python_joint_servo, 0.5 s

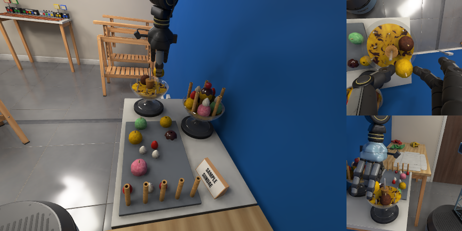R joints -5 44 14 89 -4 41 -49, 803 227 204, 8 14 -99, 40 90 16, 42, tips 0 -34 175, 30 95 177, 0 31 178, -30 95 177. Torso joints 562. Camera 508 -415 462, 44 68 -59, 88 -46 12
arm.servo_j([-0.093, 0.771, 0.239, 1.550, -0.071, 0.723, -0.850])
arm.gripper.move(0.042)
arm.move_thumb(0.000, -0.034, 0.175)
arm.move_index(0.030, 0.095, 0.177)
arm.move_middle(0.000, 0.031, 0.178)
arm.move_ring(-0.030, 0.095, 0.177)
torso.move(0.562)

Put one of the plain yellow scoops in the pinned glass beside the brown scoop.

arm.servo_j([-0.100, 0.821, 0.233, 1.555, -0.080, 0.668, -0.847])
arm.gripper.move(0.027)
arm.move_thumb(0.000, -0.019, 0.171)
arm.move_index(0.030, 0.096, 0.176)
arm.move_middle(0.000, 0.008, 0.170)
arm.move_ring(-0.030, 0.095, 0.176)
